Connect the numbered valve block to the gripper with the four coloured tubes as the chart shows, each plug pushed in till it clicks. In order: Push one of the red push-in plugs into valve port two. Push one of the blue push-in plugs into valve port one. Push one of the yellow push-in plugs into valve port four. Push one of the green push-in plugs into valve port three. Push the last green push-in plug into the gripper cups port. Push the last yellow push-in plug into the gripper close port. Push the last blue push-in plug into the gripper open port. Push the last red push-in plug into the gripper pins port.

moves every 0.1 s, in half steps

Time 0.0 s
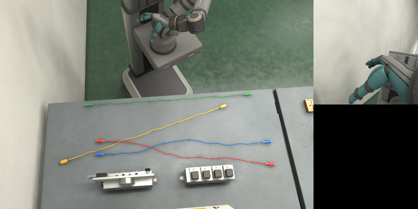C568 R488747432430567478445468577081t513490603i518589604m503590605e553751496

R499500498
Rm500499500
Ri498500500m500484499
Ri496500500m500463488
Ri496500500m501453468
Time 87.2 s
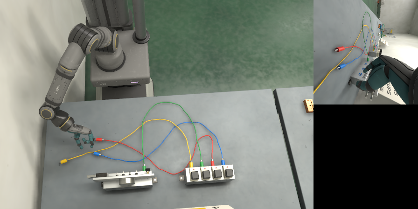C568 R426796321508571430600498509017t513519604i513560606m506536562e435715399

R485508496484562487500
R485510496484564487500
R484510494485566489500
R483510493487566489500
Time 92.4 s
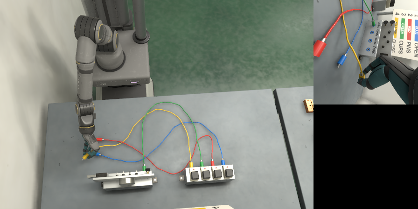C568 R428804313454572447576500435004t513526604i514548605m506537553e439711405

R613498508502434499500t502517494i502483493
R607500505502434499500t502519493i503481492
R599502501500434497500
R592504498500436497500
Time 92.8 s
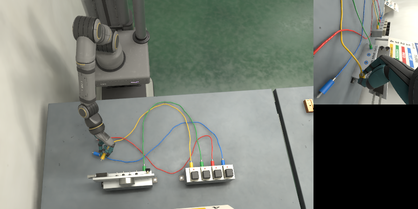C568 R446803313476572435594500466004t513527604i513548605m506537552e438711405

R588504496502436499500
R583506492500438500500
R571516479500446500500t502515494i503484493
R553528464500460500500t502513495i502486494
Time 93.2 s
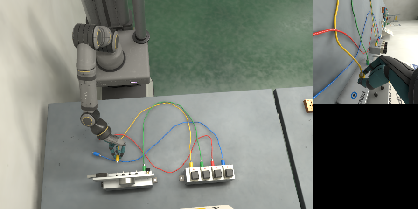C568 R458804312496572430600500495004t513527604i514548605m506537552e437714399

R534534454502476499500t502511496i502488495
R518532453t502514496i502487495
R506522467t501508498i501493498
Rt501510497i501491497
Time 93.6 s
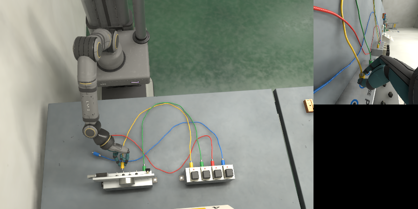C568 R463810305504572431600500506005t513526604i513549605m506537552e437720391

Rt501508498i501492497
hold
hold
R500500500
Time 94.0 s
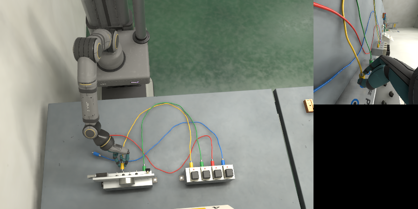C568 R463810304504572431600500505005t513526604i513548605m506537552e437721390

hold
hold
hold
hold
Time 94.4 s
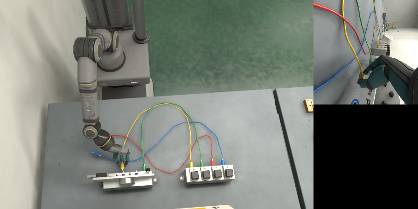C568 R463810304504572431600500505005t513525604i513548605m506537552e437721390

R499500498
R500500493503496500500
R501500487504494499500
R501498484
R501498484503498500500
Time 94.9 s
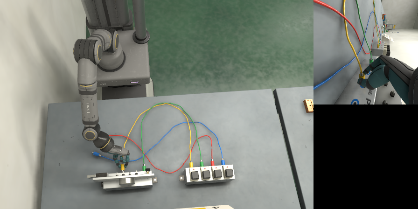C568 R464810303505573432600500508005t513526604i513548605m506537552e437722389

R500500486
R501500487
hold
R500498493t500510497
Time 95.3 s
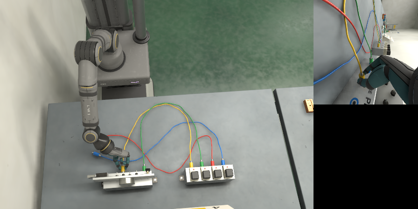C568 R464810301505574433600500508005t514525604i513548605m506537552e438723388

R498498494t500512496i502490496
Rt500514495i502488495
Rt500515495i503485494
Rt500517494i503483493
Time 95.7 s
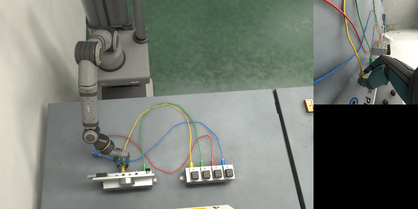C568 R464810301505574433600500508004t514527604i514549605m506537552e438723388

R498500497500496500500t501525489i505475487
R497500495500488500500t502529486i505471484
R497500495500482500500t502530485i505471483
R495500493500480500500i506471483
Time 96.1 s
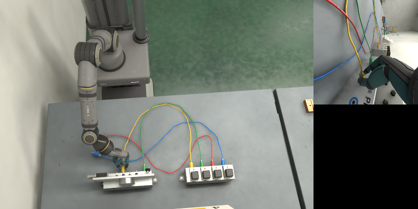C568 R464810301508574433599500513003t514528603i513548605m506537552e438724387

R495500493500482500500t502529486
R497498492
R499500491
hold
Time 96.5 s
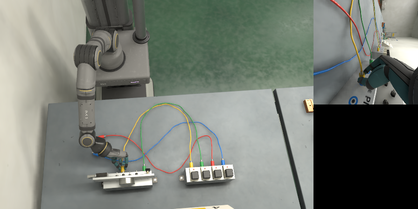C568 R463810301513574434598500520003t515528603i514548605m506537552e437726386

R501500492499498498500
hold
hold
hold
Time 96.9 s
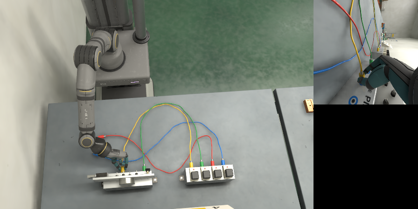C568 R463810301514574434598500521003t515528604i514548605m506537552e437726385

R500498493
R500498490
R500498486
R500500483t500529486i506470483
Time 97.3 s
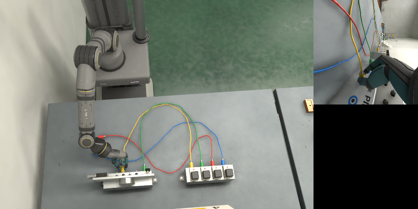C568 R463810300514574434598500521003t516528603i514548605m506537552e437726385

R500500483
R499500481
R499500478
R499500478t497528486i506469481
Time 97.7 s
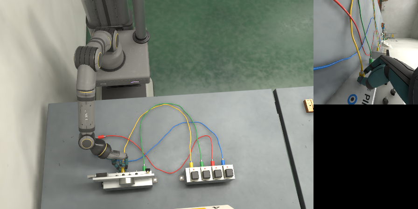C568 R463810299514574434598500521002t516528603i514549605m506537552e437727384

hold
R498500484
hold
Rt501528486i506469482
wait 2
R499500491
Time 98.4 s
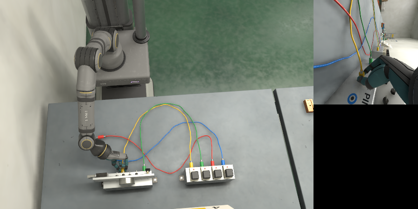C568 R463810299515574435598500521002t518528603i514549605m506537552e437728384

R499500496
R498500501
R499500506500500500500
hold
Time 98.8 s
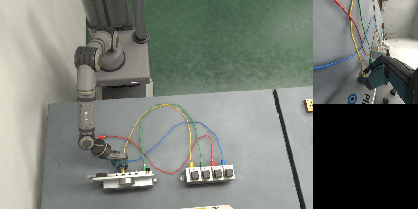C568 R463810299514574434598500521002t516528603i513549605m506537552e437727385

hold
Rt501526488i506472484
Rt500519493i504478490
Rt499512496i503485494m500501499
Rm500501500
hold
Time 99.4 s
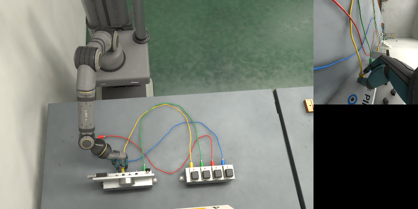C568 R463810299514574434598500521004t516527604i515549605m506538552e437727385

Rt500513496
Rt501518493i502480491
Rt501522491i503477489
R499500498t501518494i502481492
Rt500506498i500494498
Rt500499500i501501500
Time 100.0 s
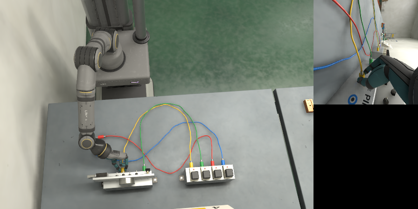C568 R463810299514574435598500521004t516527604i513549605m506538552e437727385

Rt500498500i501501500
Rt500498500i501502500
Rt500498500i501502500
Rt499494500i500507500m500499501
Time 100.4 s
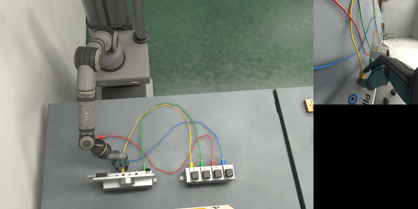C568 R463810299514574434598500521009t516524604i515552606m506538552e437727385

Rt498493501i499508500m500499505
Rt498496501m500498506
Rt498499500m500499506
Ri499501500m500500505
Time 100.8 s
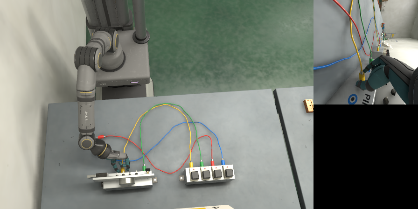C568 R463810299514574434598500521016t513519605i514559606m506536559e437727385

hold
R500496503
R498484521m499500501
R496470540499504498500
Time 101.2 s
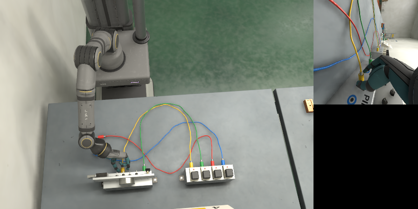C568 R463809301514574434598500521016t513519604i513560606m505537562e437726385

R490462559498518497500m500500501
R483466566495536496500
R476476563493554497500
R472488554493562497500
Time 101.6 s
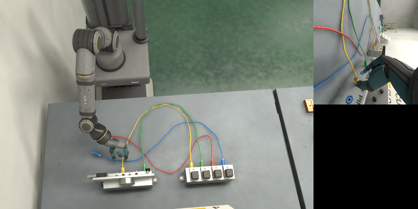C568 R460804310502571430600498501016t513519604i513560606m505537562e437716396

R470496548493566497500
R470502544495568496500
R471502543495568496500
R472502540495570496500
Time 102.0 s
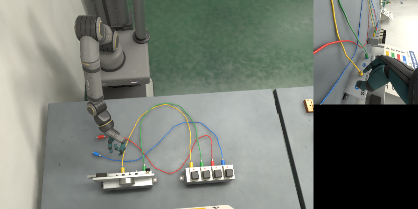C568 R455803317478569431593495465016t513519604i513560606m505537562e440710406

R471502535493570497500
R472502530495570496500
R474500519496570498500
R477500509499572498500
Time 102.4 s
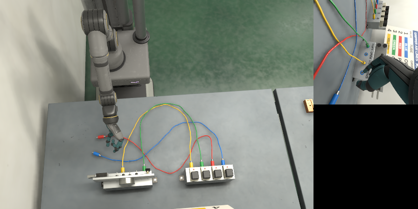C568 R450803322455568442573491432016t513519604i513560606m505537562e445708410

R480498500502572499500
R483500490503572498500
R486498483505570497500
R488500477505570497500
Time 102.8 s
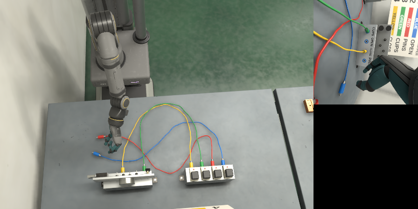C568 R447803321437569465542492409016t513519604i513560606m505537562e451709409

R490498473507570495500
R489500471507570495500
R491500470509570496500
R489504471509570496500
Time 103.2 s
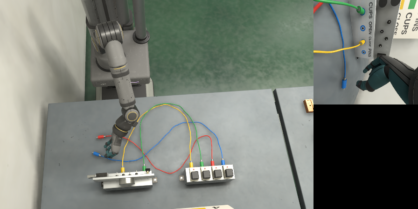C568 R445803317430571493504495400016t513519604i513560606m505537562e457714402

R487510472508570494500
R483520476508566494500
R480534485507548495500
R478544493505530497500
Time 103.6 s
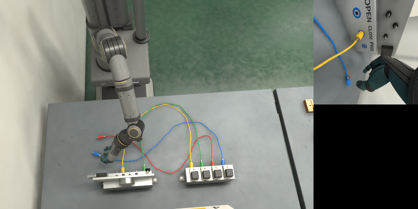C568 R443807314435573520471499404016t513519604i513560606m505537562e460723392

R483536500
hold
R496508501
hold
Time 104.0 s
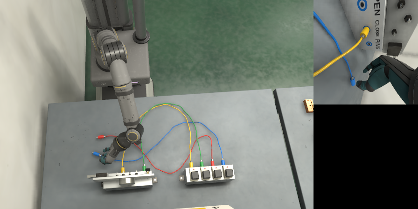C568 R441810314436573523467500406016t513519604i513560606m505537562e461726389

hold
hold
R485514503500502500500
R473528507500504500500
R462540512
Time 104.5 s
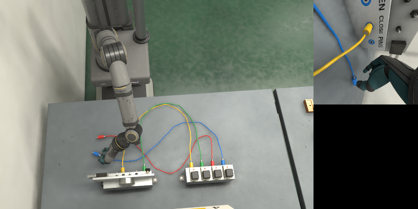C568 R439813315436573523466500406016t513519604i513560606m505537562e460726388

R462542512500504500500t500502500i500496499
R468538510t500504500i500494499
R476532507i500495500
Rt500504500i500496500
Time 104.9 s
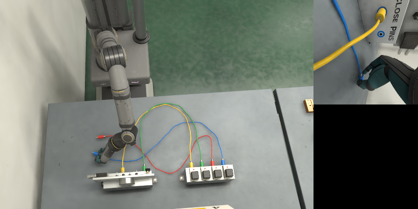C568 R434819317436573524465500406010t513523604i513555605m506537562e460728386

R492510503t500504500i500496500
Ri500495500
Rt500504500i500496500
Rt500504500i501495500
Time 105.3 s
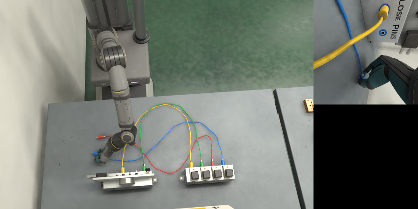C568 R434820317436573524465500406006t513526605i513551606m506537562e460729386

R497498500i501496499
R497486500t501510497i502488496m500500498
R497468500t502517493i503482492m500500497e500484514
R500446500t501513495i502487495
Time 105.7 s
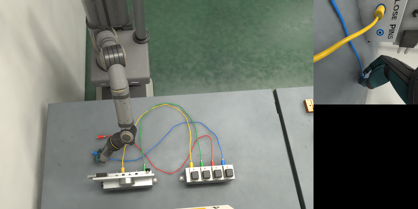C568 R433818317436573524465500406004t513527604i513549605m506537561e460728387

R500432500t501508497i501493497m500500497
R500434500
R500444500t501508498m500500497
R500462500
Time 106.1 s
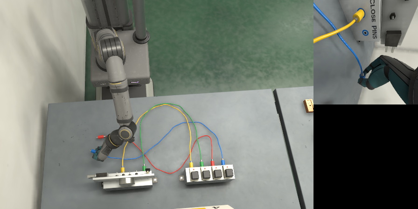C568 R434807317436573524465500406004t513527604i513550605m506537557e458723391

hold
Rm500500498
hold
hold
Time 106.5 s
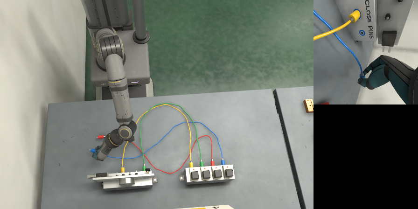C568 R434805317436573524465500406004t513527604i513550605m506537555e458722392

R506498505498486501500m500500498
R515496511497470502500
R526496519493452505500
R532496521493440505500
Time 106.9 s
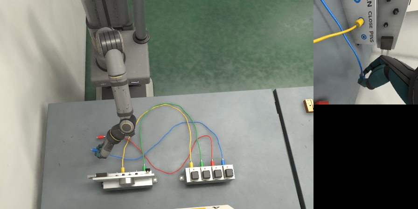C568 R436805318432572511481497402004t513527604i513550605m506537553e458719396

R535496524493434505500
R537496525493432505500
R539498527493430505500
R537498525493430505500
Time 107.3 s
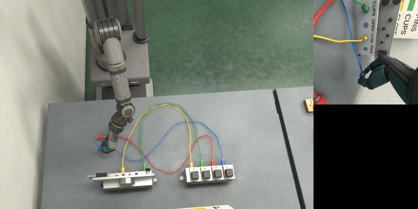C568 R442804321431570481519493402004t513527604i513550605m506537553e456713405

R538498522495430503500
R539498517497430502500
R541500513500430503500m500501499
R543500506500430503500t501510497i501490497
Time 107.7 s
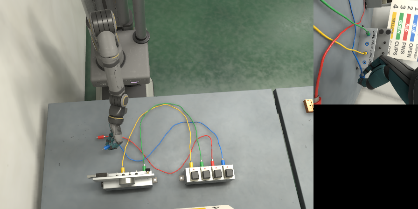C568 R449804323442568455555492417005t513527604i513550605m506538553e452709410

R546500499502430503500t501512496i502489496
R549500492504428502500t501514495i502487495
R551500486507428503500t502516494i503485494
R551500478507428503500t502517494i503483493
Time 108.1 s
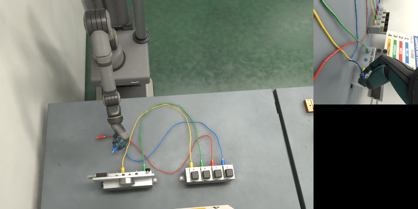C568 R458804321462568437583494444004t513528604i514549605m506538553e447708411

R551502476510430503500t502518493i503482492
R552502473510430503500
R552502470510430503500
R550504467510432503500
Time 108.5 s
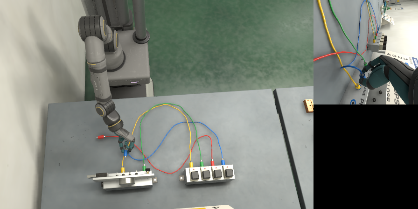C568 R466804318483571431597498475002t511529603i518549605m506538552e443710405

R546514458510438503500t505516494i498482492
R537526449507450503500
R524534444504468502500t508516494i497482491
R512534447
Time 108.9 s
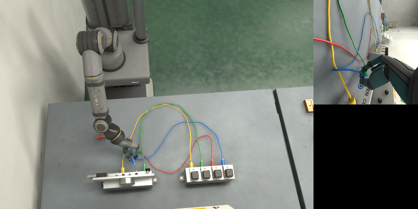C568 R474808309503574432600500505002t510529603i517548605m506538552e440717395

R506524464t509517494
R502514482500498500500t509518493i502483493
Rt505516494i502487495
Rt501510497i499492498
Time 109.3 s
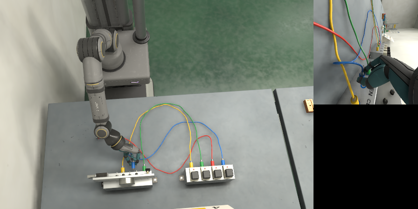C568 R474811306504574433600500507004t517527604i515549605m506538552e441721390

Rt500508498i497493497
Ri500493498
hold
Rt500508498i501493498
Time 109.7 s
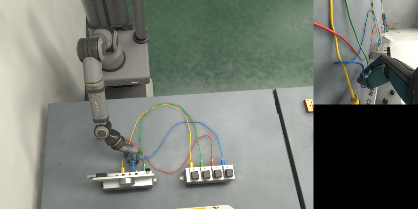C568 R474811306504574433600500507004t516527604i513550605m506538552e441721390

hold
hold
hold
Rt499507498i501492497
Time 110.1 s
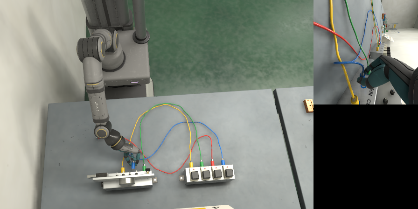C568 R474811306504574433600500507004t516527604i513550605m506538552e441721390

hold
R499498498497496500500
R499500496487490499500
R498500494480484500500
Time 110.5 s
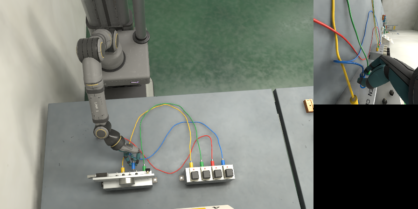C568 R475810305507571430600500510005t515527604i513550605m506538552e440721390

R497502492476480497500
R497500492479482498500
R499500491
R499500488
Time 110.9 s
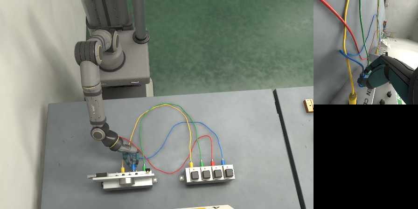C568 R474811304514564424598501518005t515527604i513549605m506538552e438723388

R501498487
R501498487
Rt499509497i501492497
Rt498511496i501490496
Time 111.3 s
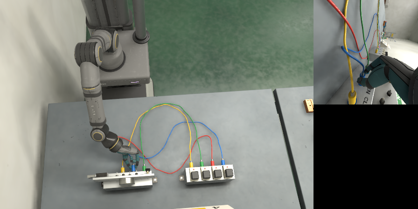C568 R475810302514563424598501519004t515527604i513549605m506538552e438724387

Rt498513496i502488496
Rt498515495i502486495
Rt499516494i503484494
Rt500520492i504480491
